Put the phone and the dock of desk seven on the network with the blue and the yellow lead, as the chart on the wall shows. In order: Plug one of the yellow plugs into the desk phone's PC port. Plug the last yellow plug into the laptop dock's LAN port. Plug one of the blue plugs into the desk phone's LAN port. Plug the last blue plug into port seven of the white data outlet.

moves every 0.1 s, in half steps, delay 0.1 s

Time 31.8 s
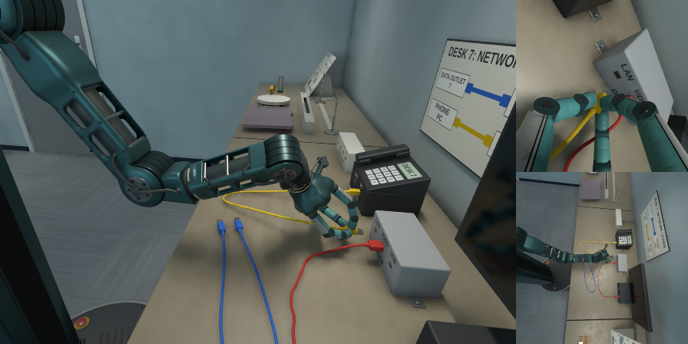C527 R552598378575565492523462410008t500484651i505503651m487508651e449570377

Rt500506497i500499500m505493496
Rm505493496
R502500500500500498500m505493496
R505498503497498493500i500499500m505493496
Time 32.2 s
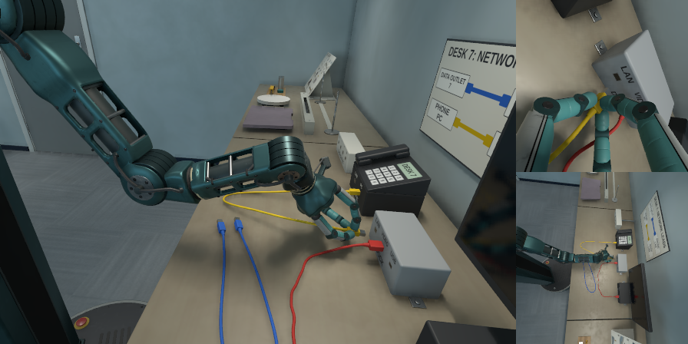C527 R552598378575565492523462410008t500484651i505503651m487508651e450570377

R509496506496498489500m505493497
R515496507497498487500m505493497
R517498506498498489500m505493497
R516500503m505493496
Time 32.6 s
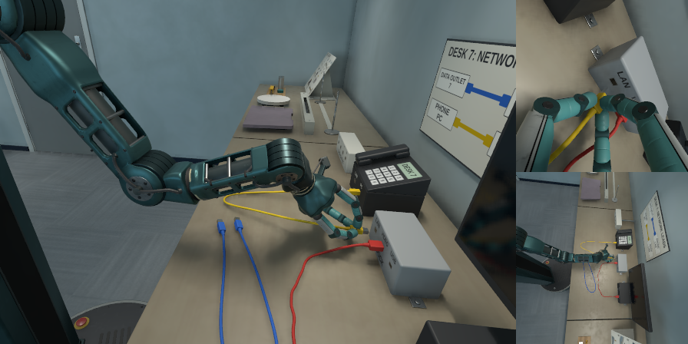C527 R555597378580560492522459411008t500484651i505503651m486508651e449571378

R514498501498498498500m505493496
R513498499m505493496
R511498498m505493497
R511500498m505493497
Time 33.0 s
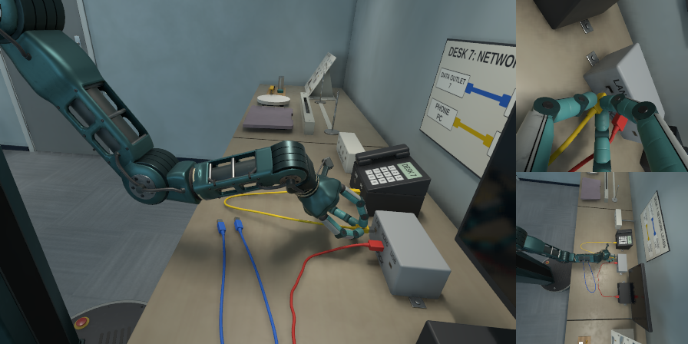C527 R558597379581558492522458412008t500484651i505503651m487508651e451570377

R511502498m505493497
R508500500m505492496
Rt499507497i500499500m506492496
Rt499508496i499499499m507491495
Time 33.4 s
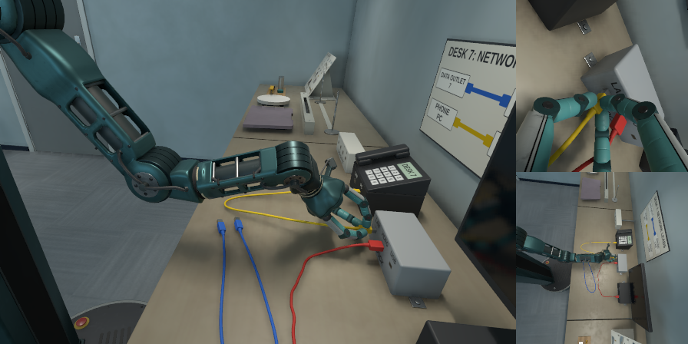C527 R559597379581558492522458412008t500484651i505503651m487508651e452569377

Rt499509496i498498499m508490495
Rt499512494i494495496m512488492
R506498499t499521488i481488486m523481482
R511500498t499531478i469481470m535476467
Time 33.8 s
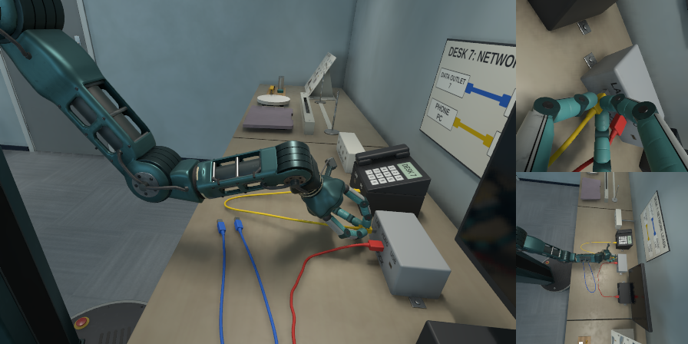C527 R559597379581558492522458412008t500485651i505503651m487508651e452569377

R511502498t499531477i469481470m535475466
R511504498t499524484i477486479m528481476
Rt500508496i492495494m510492494
Rt500499501i501501501m500500501
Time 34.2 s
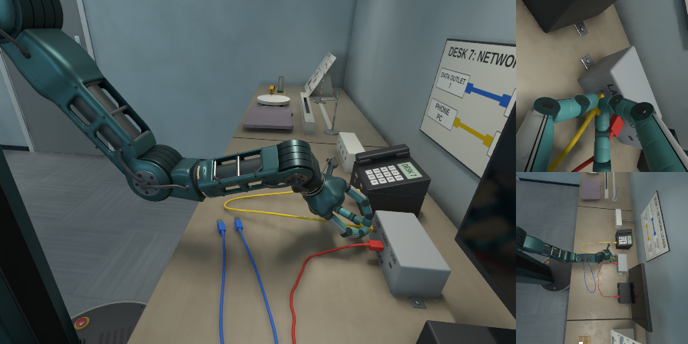C527 R560596379582557492522458412004t500486650i503501650m488507650e453568377

R506506499t500498500i502501500m499501500
R500504500t500498500i503502501m499501500
R496502501i504502500m499501499
R491500502t500495500i508504501m495503500
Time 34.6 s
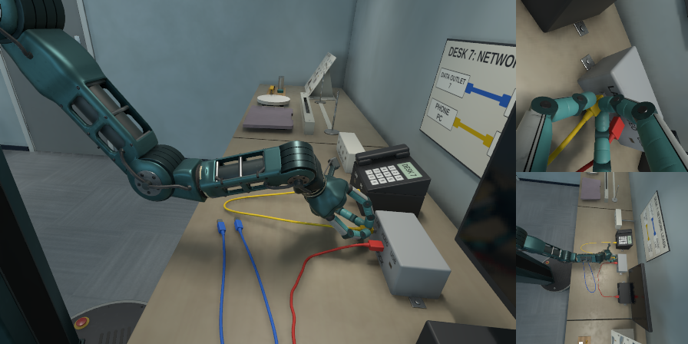C527 R561597379581558492522458412010t500482651i504502650m485508651e453568377

R489500502502502502500t500492501i513508502m493504501
R489500502501502504500i513507502
R485500501503502507500t500498501m498501501
R482500500502502509500t500502501i498499501m501499501
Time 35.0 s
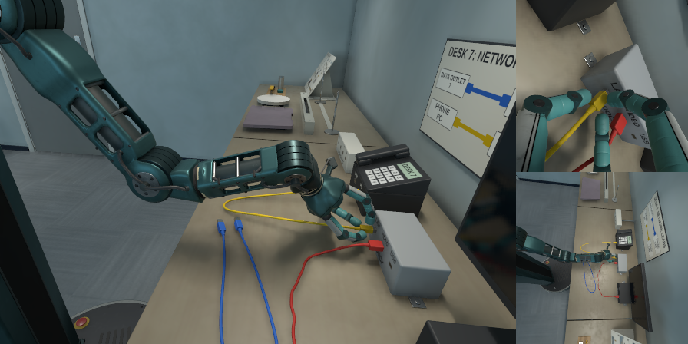C527 R559597379580559492521459412028t500475652i516509652m480512652e452569377

R482502500502502509500t500504500i497498500m503498500
R487504501503500507500t500505500i496498500m504498500
R494504501501500504500t500505500i496497500m504498500
Rt500504500m504498500
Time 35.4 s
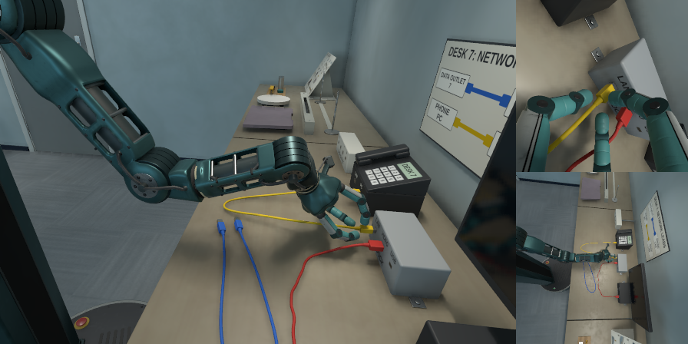C527 R555598379577563492523461411024t500479652i515509652m482511652e451569377

R502502500t500505500i496498500m504498500
Rt500505500i495497500m504498500
R502500500t500505500m504498500
R504498499t500505500i495497500m504497500
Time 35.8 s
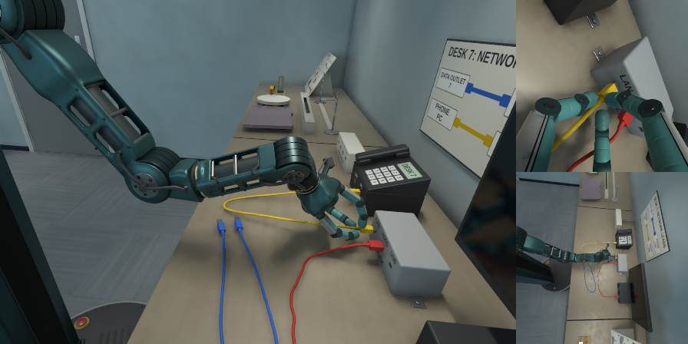C527 R555598379576564492523462411013t500485652i511506653m486508653e452569377

Rt500505500i500500499m504497500
R504500499t500499500m505497500
R506500499m502499500
R511498498t500514492i483490490m516491489
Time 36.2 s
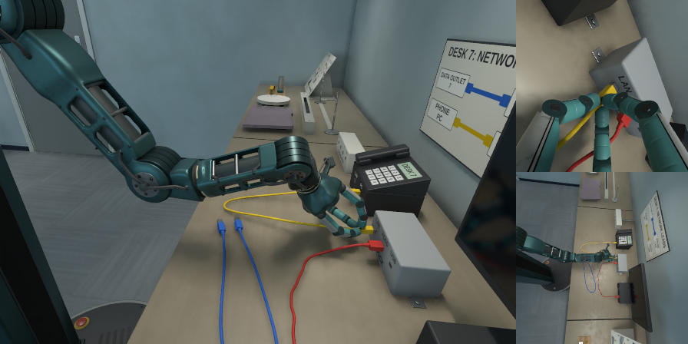C527 R556598379576564492523462411006t500488653i509505652m490506653e452569377

R515498499t500527484i469482476m529484475
R519496498i472484478m527484477
R527498498t500517490i481489486m522487483
R533498499t500514493i486492491m517490488
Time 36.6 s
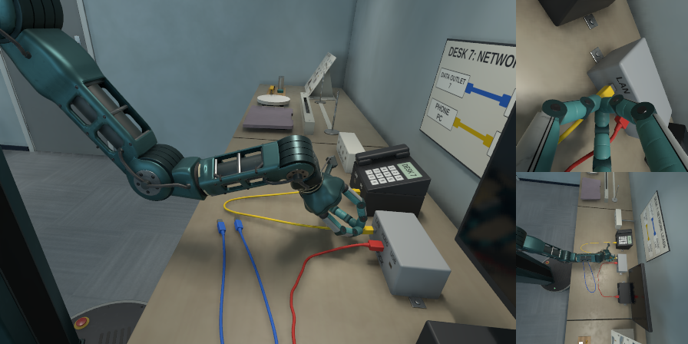C527 R557598379576565492523462411000t500491651i502501649m492504651e454567377

R537498498t500510496i491495495m512493493
R542502497t500505498i496498498m508496496
R542502495t500504498i497498499m506496497
hold
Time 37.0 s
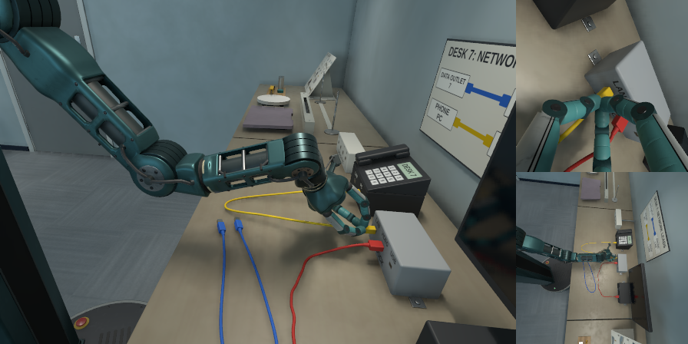C527 R558597379575566493524462411000t500491652i503502650m491505652e456565377

R525504497
R511506498
R502506500
R494508501
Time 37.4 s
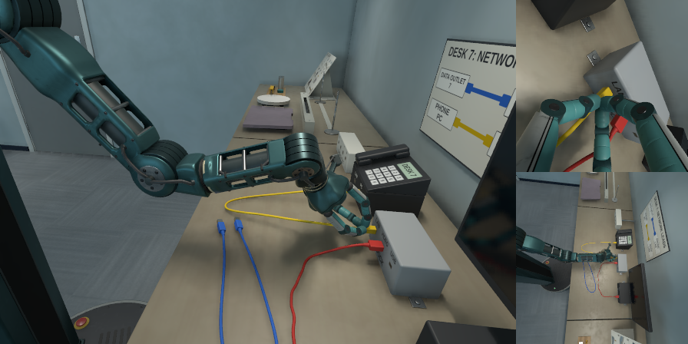C527 R559597379576565493524462411000t500490651i504502651m490506652e456566377

R491508502
R492506500
hold
R496504499t500503501i502501502m499501501
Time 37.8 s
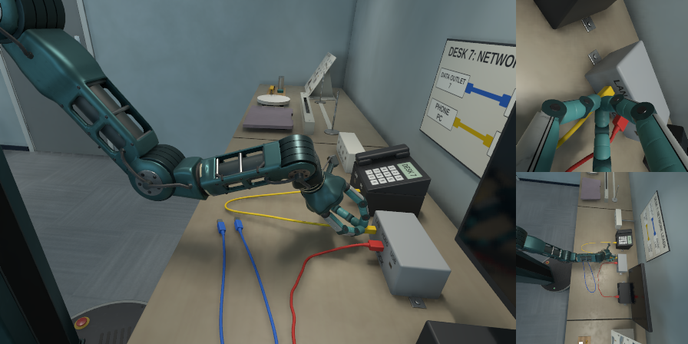C527 R558597379577564492523461411000t500490652i504502651m491505652e454568377

hold
Rt500504500
Rt500498499i504502500
Rt500491499i509505500m495503500
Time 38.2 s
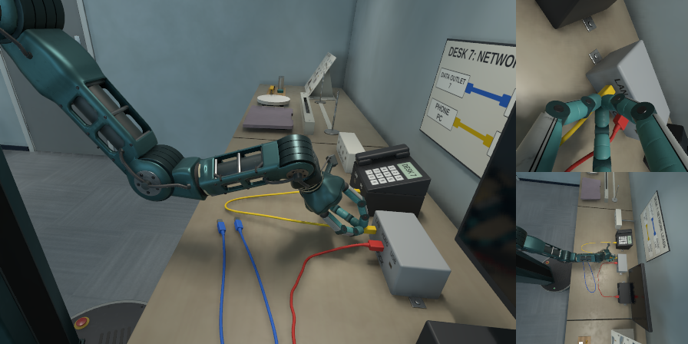C527 R557597379577564492523461411001t500491653i506503653m490506653e453568377

Rt500483499i513508500m490506500
Rt500482499i512507500m490506500
Rt500493500i507504500
Rt500500501
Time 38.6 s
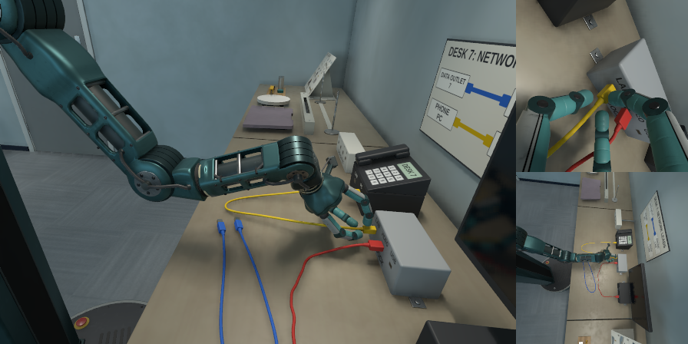C527 R557598379576564492523462411027t500475652i517510652m482510653e453568377

Rt500503501
R502500500
R500496500
R485478503
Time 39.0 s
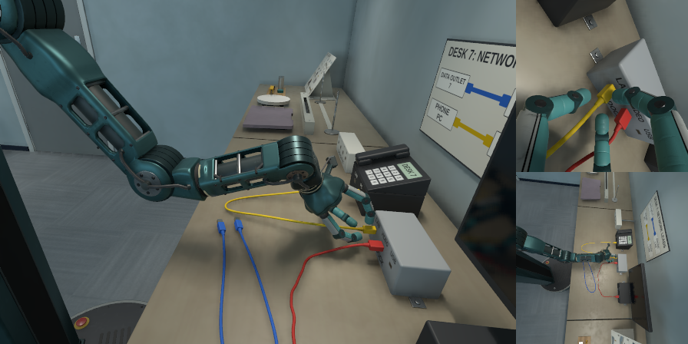C527 R557598379576564492523461411031t500476653i520512652m479512653e453568377

R467458503502504502500
R452452504512518513500
R444454502522536523500
R444468502528548531500
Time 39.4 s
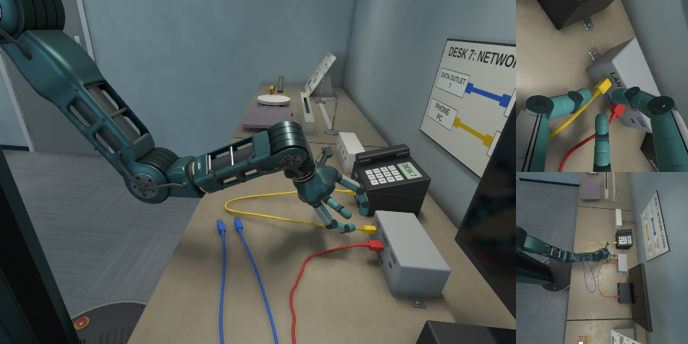C527 R551591379574567490520465408031t500476653i520512652m479512653e451569378

R447480501531556535500
R449486501535558538500
R449490499535558538500
R451500500535556538500
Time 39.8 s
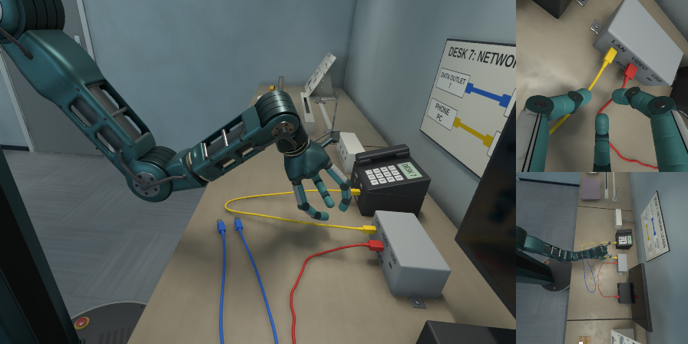C527 R539586379551585484490487401031t500476653i520512652m479512653e452569379

R453510498533554536500
R453522498531552535500
R456528497528550532500
R464526498523540527500
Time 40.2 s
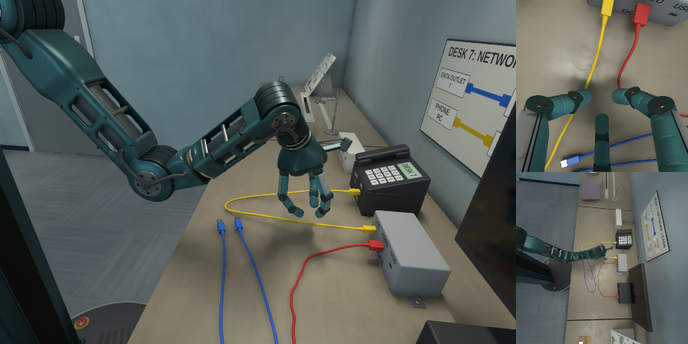C527 R528588379522597491454503411031t500476653i520512652m479512653e453568377

R474518499518530520500
R486510499510518510500
hold
hold
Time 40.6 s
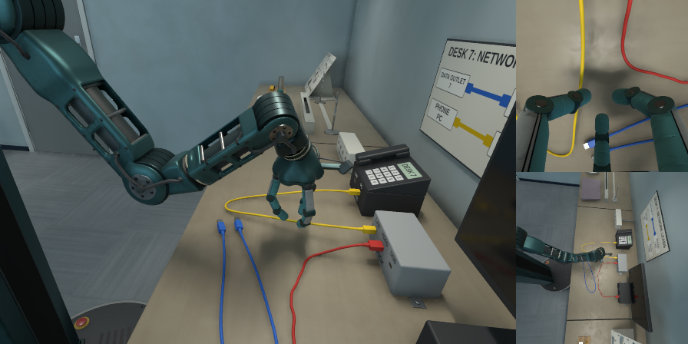C527 R522592379506600501434505425031t500476653i520512652m479512653e451569376

hold
B503500505
B510500520
R502500502 B519501539
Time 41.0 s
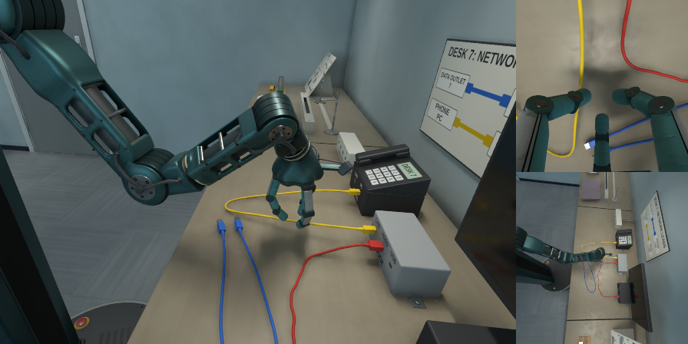C527 R522592380506600501434505425031t500476653i520512652m479512653e451569376

B525501552
R505504507500498502500 B527501553
B523501543
R498498500500500500500 B513500527
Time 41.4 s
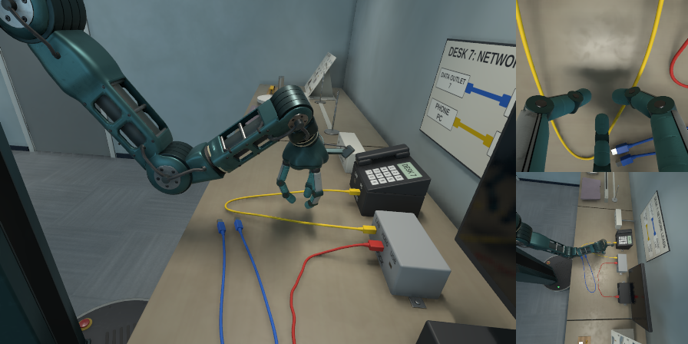C527 R530593401506600502445505417031t500476653i520512652m479512653e460569388

R495496495
hold
hold
hold
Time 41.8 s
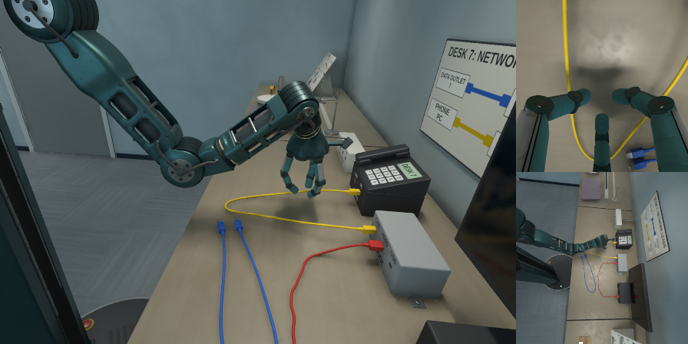C527 R531592409505600502449505414031t500476653i520512652m479512653e463569392

hold
R502502500
hold
hold
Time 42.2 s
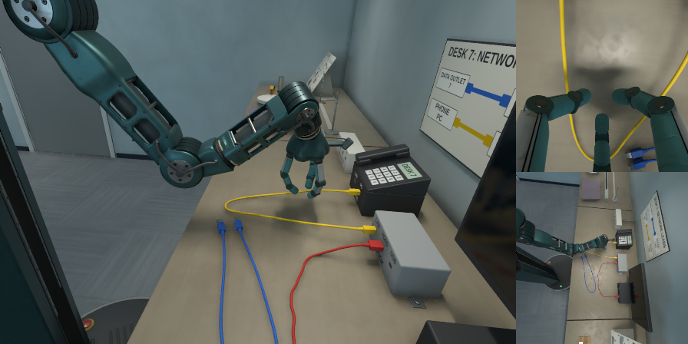C527 R532593408505600502449505414031t500476653i520512652m479512653e462569392

hold
hold
R511502486494488491500
R521502470486474481500
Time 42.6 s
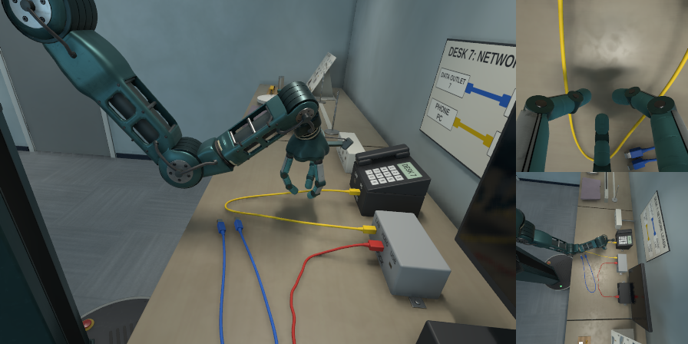C527 R532592408505600502449505414031t500476653i520512652m479512653e462569392

R530500455478462469500
R537496449473452462500
R541492449470446459500
R543488454468444456500
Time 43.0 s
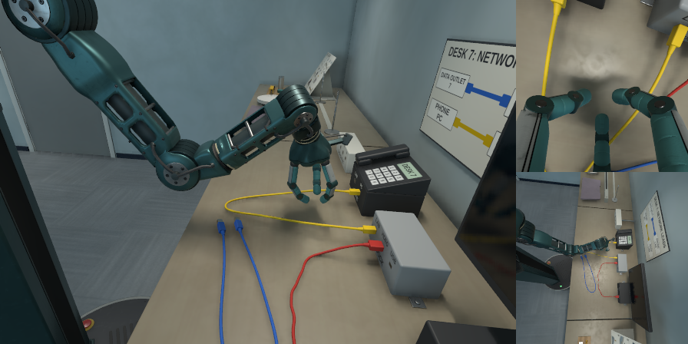C527 R538592400526596493472500404031t500476653i520512652m479512653e461570390

R543484460468444456500
R540480466468444456500
R534476473466444456500
R531472480466442456500
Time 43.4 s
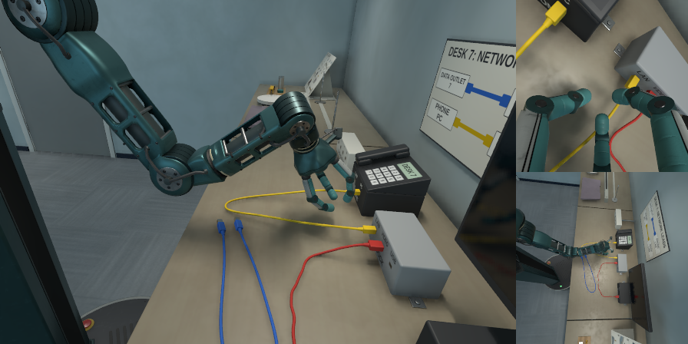C527 R548589391557581489509481402031t500476653i520512652m479512653e459571387

R525470487466442456500
R520470492466442456500
R512470501466442456500
R505470505466442458500
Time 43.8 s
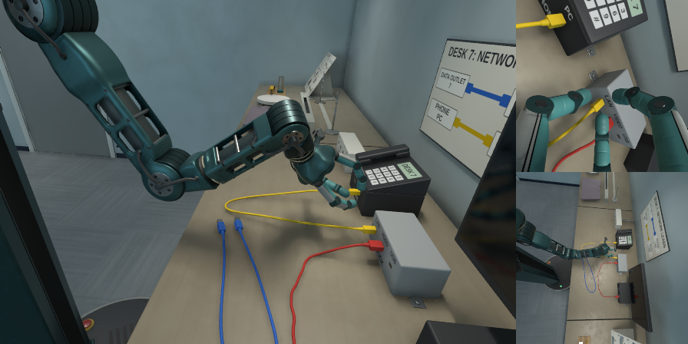C527 R554582388582558502535452419031t500476653i520512652m479512653e456573384

R496470509466442458500
R489472512466442458500
R481476514466440458500
R472480517466440458500
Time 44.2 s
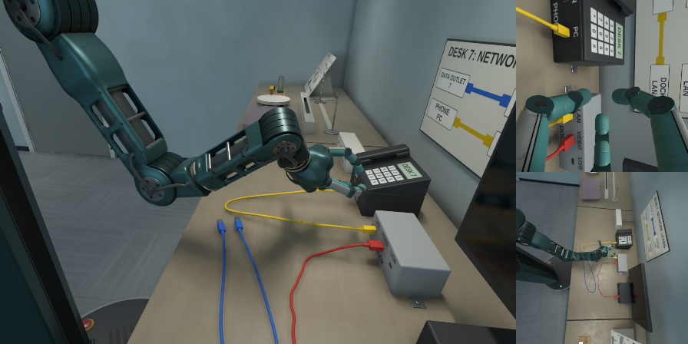C527 R554576390590535527544424451031t500476653i520512652m479512653e453574382

R464486517466440458500
R457490518466442458500
R452494516464442458500
R446498515464440460500
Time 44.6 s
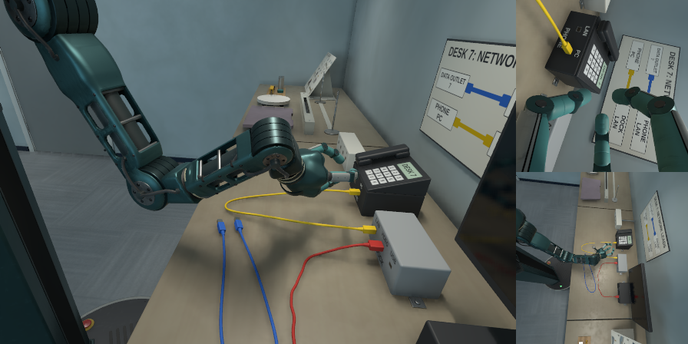C527 R546572395580519557531405489031t500476653i520512652m479512653e450575379

R440506512464440460500
R435510507466440460500
R430518502466440460500
R427522497464440460500
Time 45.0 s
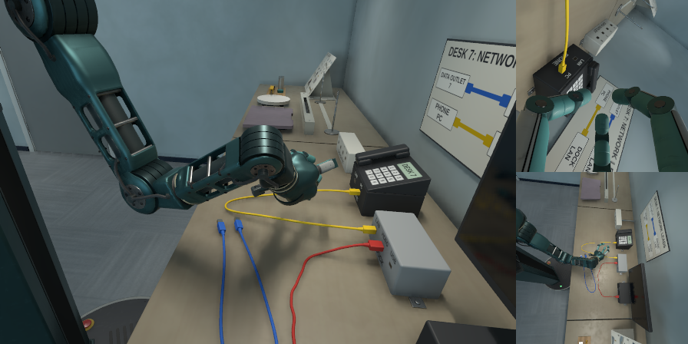C527 R534573398555517582500402520031t500476653i520512652m479512653e448576378

R426528491464440460500
R428530485464440460500
R429536479465442462500
R430538473465442462500
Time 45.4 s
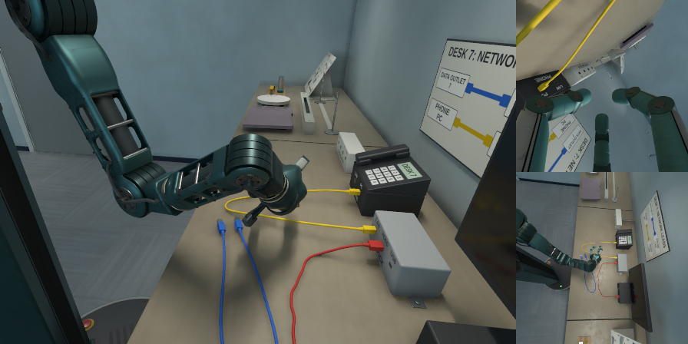C527 R518578396524528593461415536031t500476653i520512652m479512653e445577376

R432542465463440462500
R435544460463440462500
R442544455465442462500
R451542453467446464500
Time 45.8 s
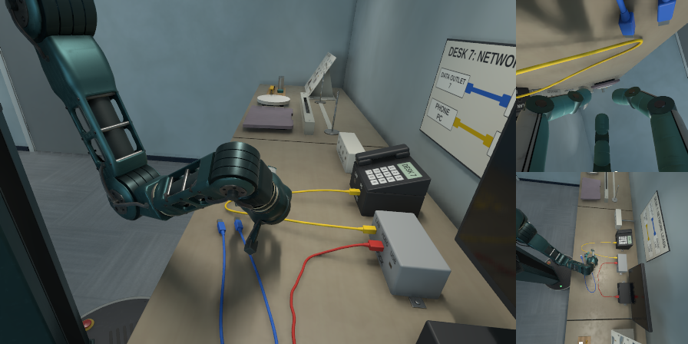C527 R503587389496549587426440530031t500476653i520512652m479512653e442578375

R462534459471456471500
R472526469480468479500
R485514483490482490500
hold
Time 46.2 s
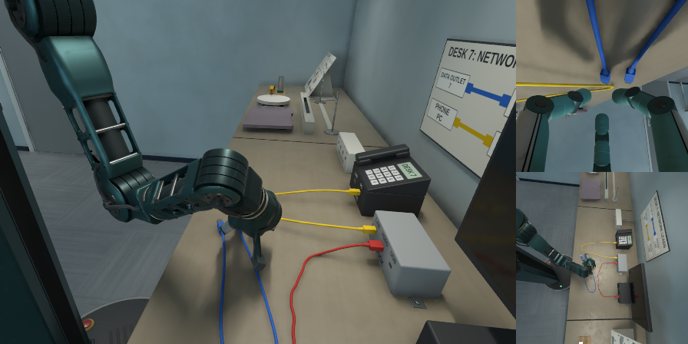C527 R494595380483567573409462514031t500476653i520512652m479512653e439579375

hold
hold
R495510522498500500500
R491522541
